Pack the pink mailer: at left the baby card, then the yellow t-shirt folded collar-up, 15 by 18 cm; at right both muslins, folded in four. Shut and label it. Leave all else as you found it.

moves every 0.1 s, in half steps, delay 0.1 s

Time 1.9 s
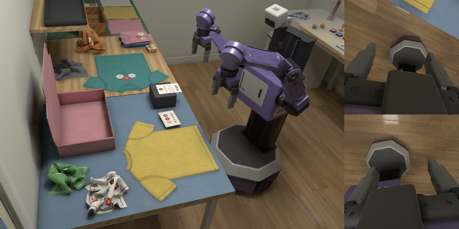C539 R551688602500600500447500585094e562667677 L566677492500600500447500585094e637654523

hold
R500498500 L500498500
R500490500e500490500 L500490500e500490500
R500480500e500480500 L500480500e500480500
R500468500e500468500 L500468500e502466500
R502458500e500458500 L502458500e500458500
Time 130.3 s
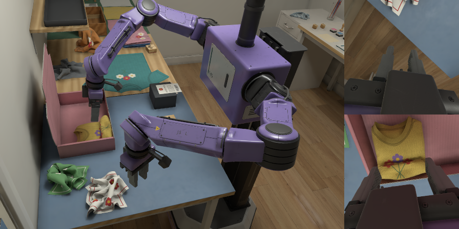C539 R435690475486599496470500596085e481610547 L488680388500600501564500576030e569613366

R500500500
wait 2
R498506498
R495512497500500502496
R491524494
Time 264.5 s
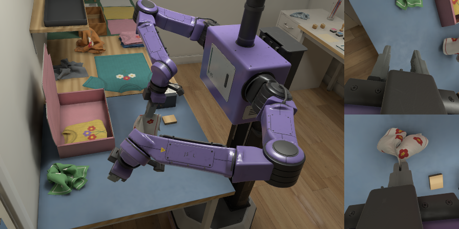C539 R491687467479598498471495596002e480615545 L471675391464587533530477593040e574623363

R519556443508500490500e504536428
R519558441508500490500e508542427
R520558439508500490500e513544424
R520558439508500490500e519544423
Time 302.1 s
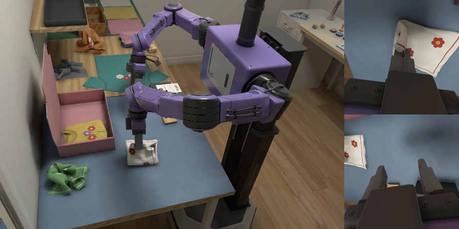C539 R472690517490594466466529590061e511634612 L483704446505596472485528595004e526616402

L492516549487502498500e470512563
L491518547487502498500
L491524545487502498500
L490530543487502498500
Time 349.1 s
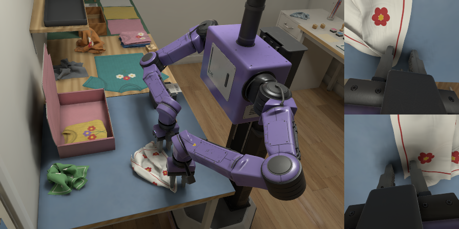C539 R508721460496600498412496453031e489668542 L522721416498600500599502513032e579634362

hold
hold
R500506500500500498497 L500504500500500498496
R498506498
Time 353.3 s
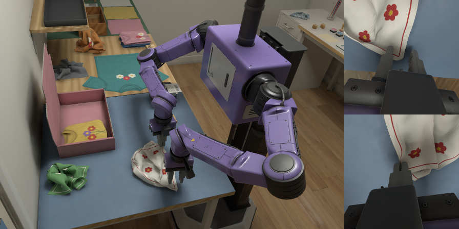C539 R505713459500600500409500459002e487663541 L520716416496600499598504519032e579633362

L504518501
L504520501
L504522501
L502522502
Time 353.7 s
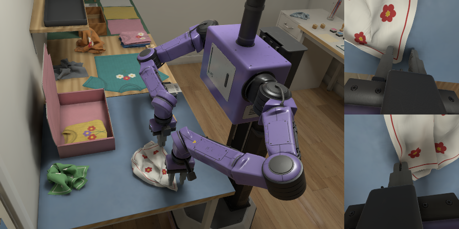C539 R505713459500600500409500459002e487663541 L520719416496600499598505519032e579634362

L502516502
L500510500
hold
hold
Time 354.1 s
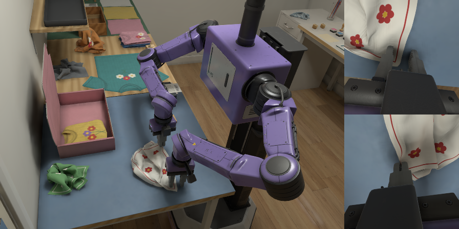C539 R505713459500600500409500459002e487663541 L521721416496600499598504519032e578634362

R500500500
L500504500500498502497
L498504500
L494504499498500502495
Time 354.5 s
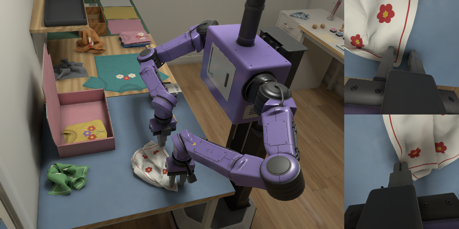C539 R505713459500600500409500459002e487663541 L521721417495600499598505520029e578634362

L491504498498500502500
L491504498498500502495
L489504498499500504500
L491504498499500504494
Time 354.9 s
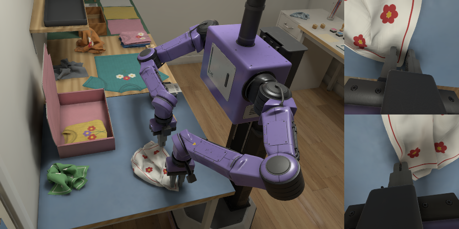C539 R505713459500600500409500459002e486663541 L521721416495600499598505519021e578634362

L489504498499500506496
L489504498499498506496
L489504498
L489504496499498506497
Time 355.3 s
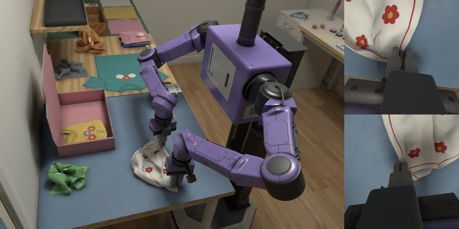C539 R505713459500600500409500459002e486663541 L520721416492600498598508519012e578634362

L489504498499500506500
L491504498499500506497
L491504498
L493504497
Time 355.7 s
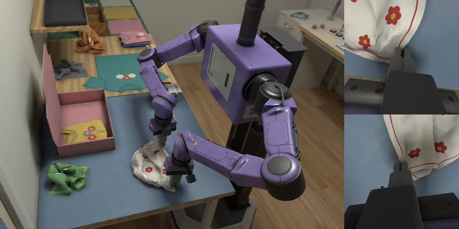C539 R505713459500600500409500459002e486663541 L518721416489599498598511519005e579635362

hold
hold
L498504498500500500490
hold
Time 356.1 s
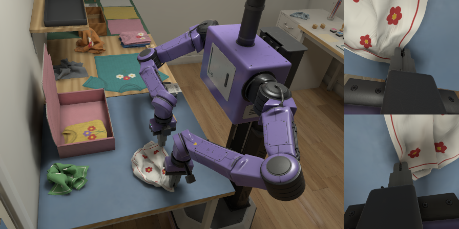C539 R505713459500600500409500459002e486663541 L517721416488599498597512519003e579634362

L500506500500500500500
hold
hold
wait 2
L500502500502498498500
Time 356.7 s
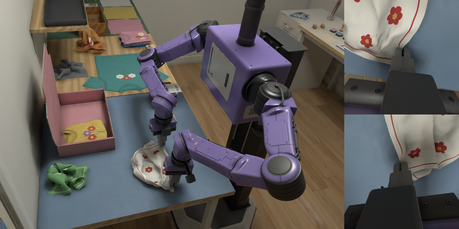C539 R505713459500600500409500459002e486663541 L517721416488599497597512519003e579634362

L500494500501498496500
L500484500502498491500
L500476502502498487500
L502470502503498485500
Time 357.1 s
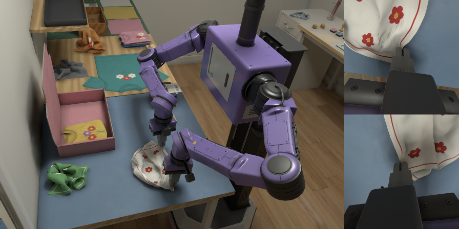C539 R505713459500600500409500459002e486663541 L517719416492600498598508520002e578633362

L502466502503498487500
L502472502502498489500
L501478504502498491500
hold
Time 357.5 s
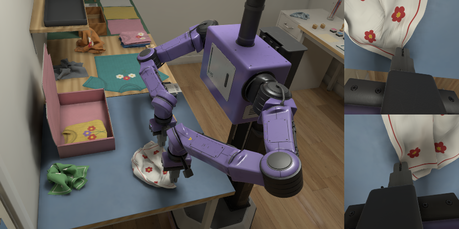C539 R505713459500600500409500459002e486663541 L518713416499600500598501522002e576631362

hold
hold
R500490502498502498500 L500490500
R499478504496504499500 L500478502504498501500e514500497
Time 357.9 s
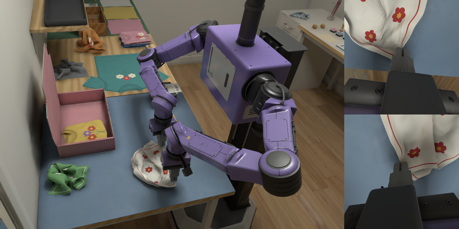C539 R505712459500600499409500460002e486663541 L518712416500600500598500522002e576630362

R498458509493508497500 L499458506507494503500e524498497
R498442511491512496500 L500442510511492502500
R498426513489514494500e483468528 L498426513513492502500
R497420515489514494500e484468530 L497420513515492503500
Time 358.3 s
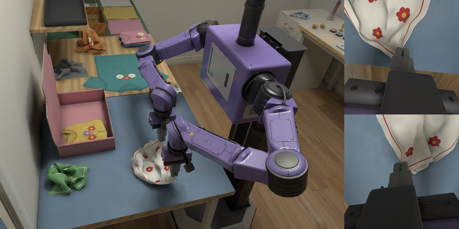C539 R505703460502600494406500465002e484658545 L517703418498600506597500526002e581629362

R495418517489510494500e484468534 L497418515513492503500
R495422517489508496500e486466531 L499422515513494503500
R497428517487504498500e490468529 L499428515511498506500
R497434517488502500500e491470528 L499434515510500508500
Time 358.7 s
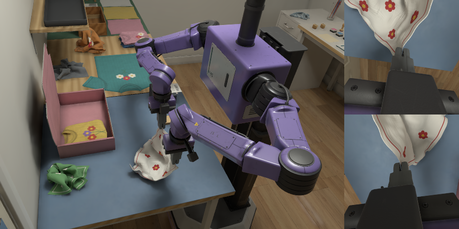C539 R504689463504599486404499471002e482652551 L517689420495599514596500529002e586626361

R495436517489500504500e491470528 L497436517508500511500
R496436519489500506500e493470526 L497438517506500511500
R496436519489500506500e493470528 L498436519506500511500
R496436519489500506500e495468526 L500436518506500511500
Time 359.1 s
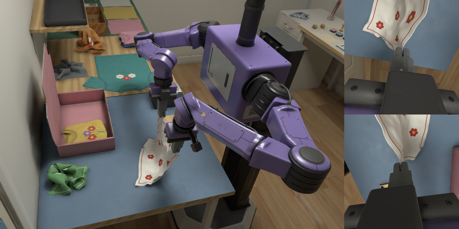C539 R503677467500598479404494471002e480647556 L517677423489598518596506529002e589624361

R498438519489498504500e497470525 L499436516506500511500
R497436517491498504500e496466521 L499436515506500509500
R499430515492498500500e496462519 L500430512507502505500
R498426513493500497500e497458513 L500426512507502503500
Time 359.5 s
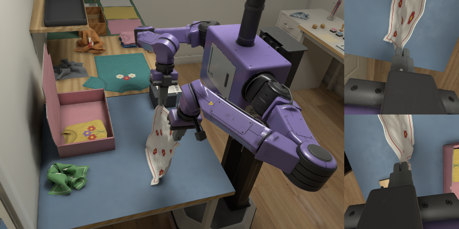C539 R503665470498596472405490471002e480641560 L517665426483596522595510529002e591622362

R500432512493500497500e498466511 L500430510507500503500
R500444508 L500444508506500501500
R499464506 L499466504504500501500
hold
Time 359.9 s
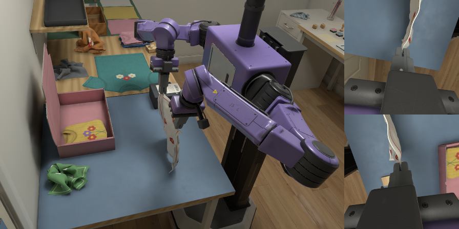C539 R503655472499595469405490471002e479635562 L517655427483595525595510529002e590620362

R500496500 L500496500
hold
hold
R500500500498500500500
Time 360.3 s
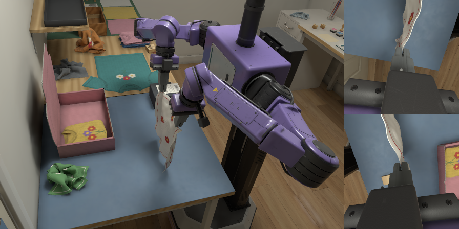C539 R503654472499595470405490471002e479635562 L517654427482595526595510529002e590620362

hold
hold
hold
hold
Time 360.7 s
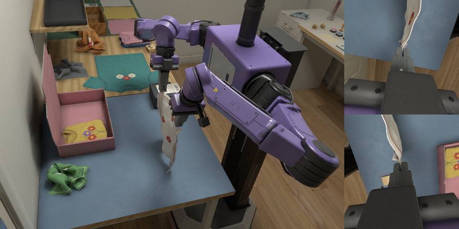C539 R503654472499595469405490471002e479635562 L517654427482595526595510529002e590620362

hold
hold
hold
hold
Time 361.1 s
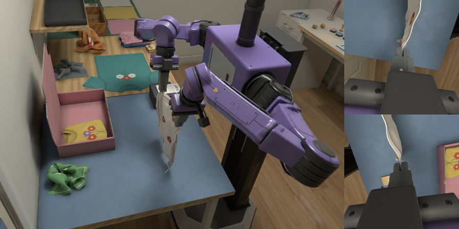C539 R503654472499595469405490471002e479635562 L517654427482595526595510529002e590620362

hold
hold
hold
hold
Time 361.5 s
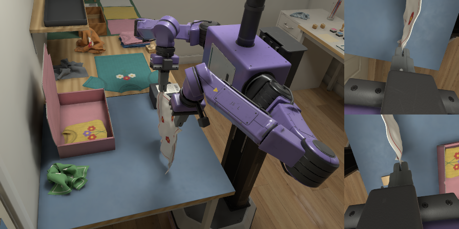C539 R503654472499595469405490471002e479635562 L517654427482595526595510529002e590620362

hold
hold
hold
hold
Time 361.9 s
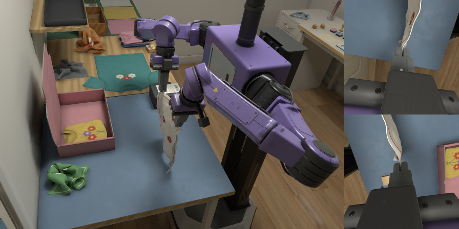C539 R503654472499595469405490471002e479635562 L517654427482595526595510529002e590620362

hold
hold
hold
hold
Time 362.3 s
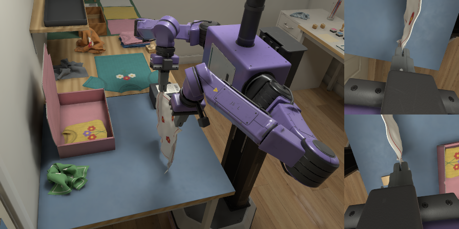C539 R503654472499595469405490471002e479635562 L517654427482595526595510529002e590620362

hold
hold
hold
hold
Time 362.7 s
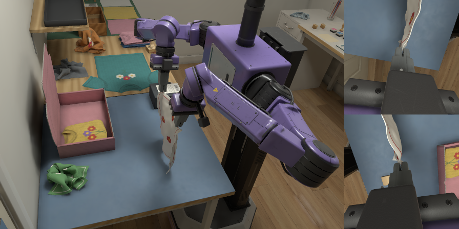C539 R503654472499595469405490471002e479635562 L517654427482595526595510529002e590620362

hold
hold
hold
hold
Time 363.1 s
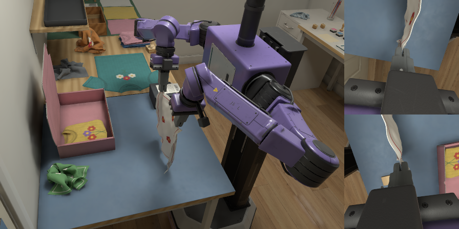C539 R503654472499595469405490471002e479635562 L517654427482595526595510529002e590620362

hold
hold
hold
hold
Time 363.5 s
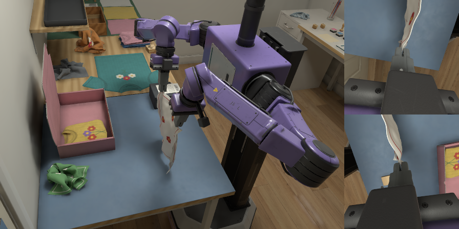C539 R503654472499595469405490471002e479635562 L517654427482595526595510529002e590620362

hold
hold
hold
hold
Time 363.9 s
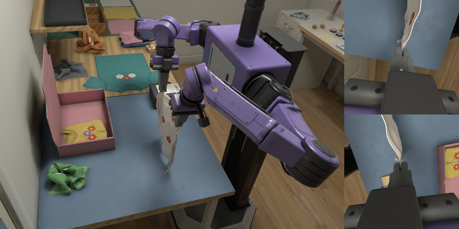C539 R503654472499595469405490471002e479635562 L517654427482595526595510529002e590620362

hold
hold
hold
hold
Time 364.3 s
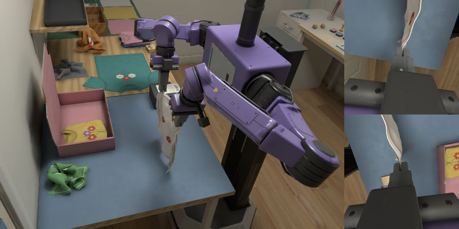C539 R503654472499595469405490471002e479635562 L517654427482595526595510529002e590620362

hold
hold
R500520502 L500520498
R498542502 L499542496
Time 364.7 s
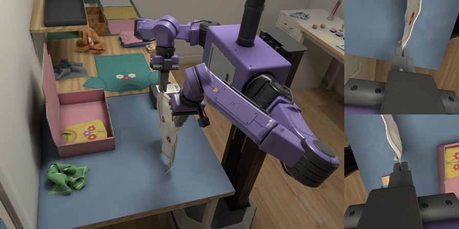C539 R503655472499595469405490471002e479636562 L517655427482595526595510529002e591620362

R495556503e507544513 L497556495
R490554500e508546509 L491554494
R481548496502500498500e507546507 L482548491500500498500
R470544492501500496500 L471544490
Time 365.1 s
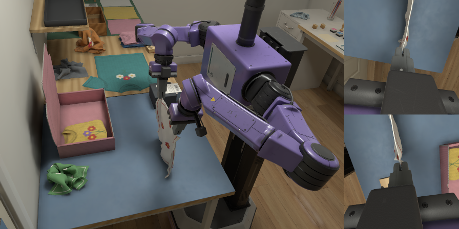C539 R501665472500595469405490471002e481643564 L515665426483595526595509529002e591622361

R459540488501500496500 L459540488501500496500
R452538485501500496500 L452538485501500496500
R447536482501500496500 L446536485501498496500
R443536483501500496500e506528491 L445536483502498498500
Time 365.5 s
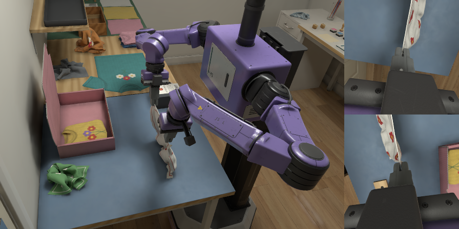C539 R493672469503595470405494471002e482649564 L507672424486595526596506529002e584622362

R443536483e506528491 L445534483
R446536485e508530488 L447536482500500500500
R448538484e507528486 L445538483
R445540483e507528486 L443540483
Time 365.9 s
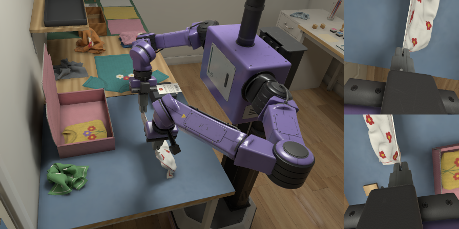C539 R483678466504595470405495470002e483654562 L497678421487595527596505529002e576623363

R441544481e507526484 L441542481
R439544480499502504500e509526482 L439544480499498504500
R441542483e509524484 L443542481
R448538484499500504500e507520484 L448538484
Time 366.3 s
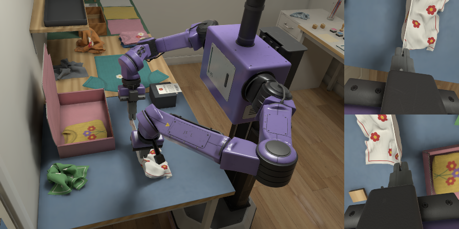C539 R473686463503595470405494471002e484658558 L487686417486595526595506529002e569625364

R459530488e505516487 L459528488499500504500
R472520491498500502500 L472520491
R485510495 L485508495
hold
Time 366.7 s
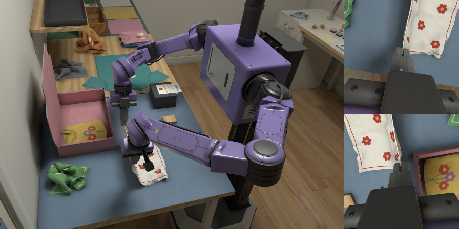C539 R467691461502595470405493471002e485661556 L481691416484595526595508529002e564626366

L500500500
hold
hold
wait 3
Re488470511
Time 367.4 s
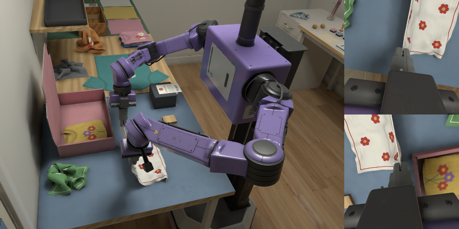C539 R466691461502595470405492471002e485661556 L481691416484595526595508529002e564626366

Re479444519
Re474420522
Re477416519
Re481412516
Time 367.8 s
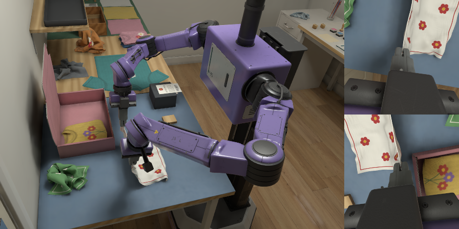C539 R467691461502595470405492471002e481649559 L480691416484595526595508529002e564626366

Re486416509
Re490416502
Re492412500 Le500504500
Re497426496
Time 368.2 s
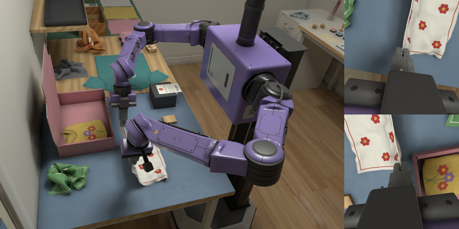C539 R467691461502595470405492471002e479633560 L481690416484595526595508529002e564626366

hold
hold
hold
hold
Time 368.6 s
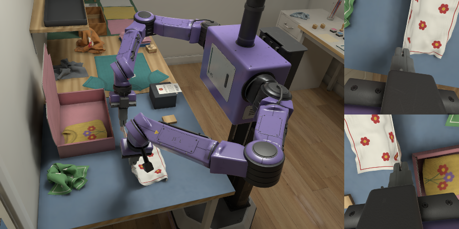C539 R467691461502595470405492471002e479628560 L481691416484595526595508529002e565627366

R513502505506502507500 L511502504496500503500
R526504509511504512500 L524504509491500506500
R546506515518506519500 L542506516484502509500
R557508519521508522500 L553508522482502512500
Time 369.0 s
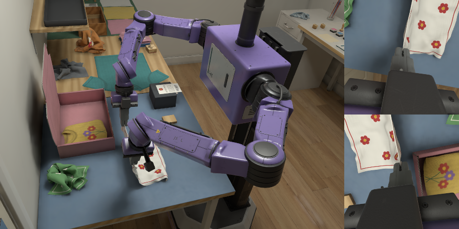C539 R469691462497596473405489472002e479625559 L483691417482596523595511529002e567627365

R562512522517506523500e501468477 L555512521484502511500
R557516521510504520500 L553516520488502511500
R551522518503502516500 L549522519492502510500
R546526517498502511500 L546528517496500511500
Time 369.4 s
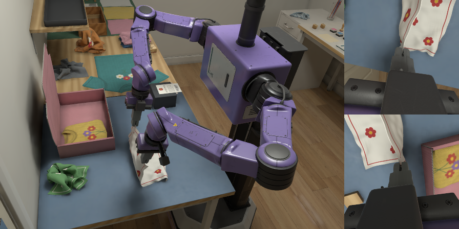C539 R480693465483597483406479474002e479620556 L493693420475596514594521526002e573627363

R546532517498500509500 L544534515498500511500
R544536517498500509500e498514498 L542538514498500511500
R542540516498500509500 L540538514496500509500
R540542514498500509500 L538540515498500509500
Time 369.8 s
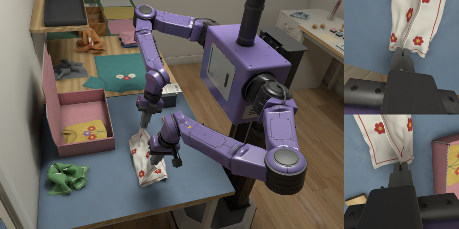C539 R488699468477596481407473475002e479622556 L500700423469594512593527525002e579629362

R537544513498500509500 L536544515498500509500
R537546513498500509500 L535548513498500509500
R533548512e497528486 L533548512497500507500
R527548511499500504500e498532488 L528546509499500504500
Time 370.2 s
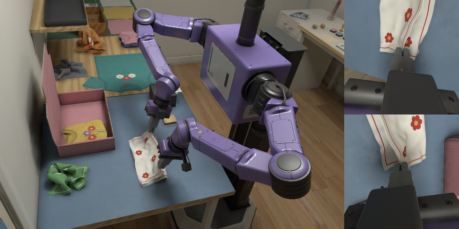C539 R495707471472594480409467475002e478625553 L507708425464593511591533525002e583633361

R520548508e499534486 L520546508
R515544505e498528488 L513544505500500502500
R511538502e500526490 L509538502e494510501
R507530503 L506530501e496514503
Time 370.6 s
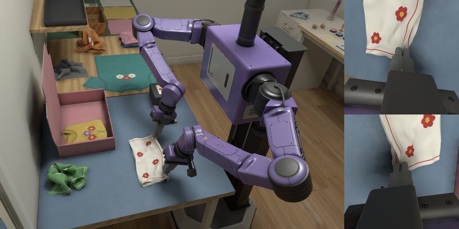C539 R498716472471593480409466476002e478631551 L511716426463592511591534525002e583636362

R504518501 L504518501e498512502
hold
hold
hold
